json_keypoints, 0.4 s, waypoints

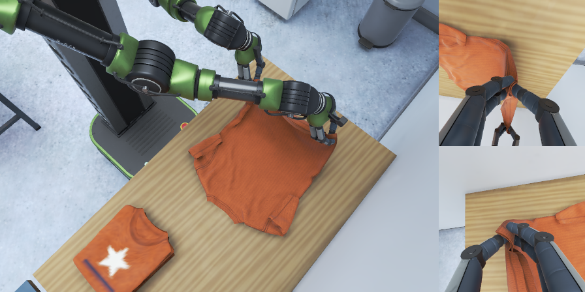R 737 210 169, 53 0 -85, -5 -100 -3, 0, tips 0 -7 145, 12 0 146, -12 3 146. L 459 212 170, 42 -9 -90, 2 100 -9, 0, tips 0 3 145, 12 -5 147, -12 -8 148. Base. Camera 750 -280 1102, -23 26 -94, 74 67 1
{"right": {"points": [673.4, 209.9, 271.0, 737.5, 219.6, 169.5, 736.4, 199.7, 168.9], "thumb": [0.0, -7.2, 145.0], "index": [11.5, 0.0, 146.2], "middle": [-11.5, 3.1, 146.3]}, "left": {"points": [408.1, 222.1, 278.5, 458.9, 221.7, 169.3, 458.4, 201.8, 171.0], "thumb": [0.0, 2.6, 144.5], "index": [11.5, -5.2, 146.8], "middle": [-11.5, -7.5, 148.0]}, "base": [0.0, 0.0, 0.000]}

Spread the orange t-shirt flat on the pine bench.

{"right": {"points": [673.7, 210.0, 221.4, 737.9, 219.8, 120.0, 736.9, 199.8, 119.4], "thumb": [0.0, 24.9, 123.2], "index": [11.5, -25.8, 130.0], "middle": [-11.5, -23.1, 130.8]}, "left": {"points": [408.4, 222.2, 229.1, 459.2, 221.7, 119.9, 458.7, 201.8, 121.6], "thumb": [0.0, -28.9, 121.4], "index": [11.5, 22.0, 130.9], "middle": [-11.5, 21.8, 130.7]}, "base": [0.0, -0.5, 0.000]}
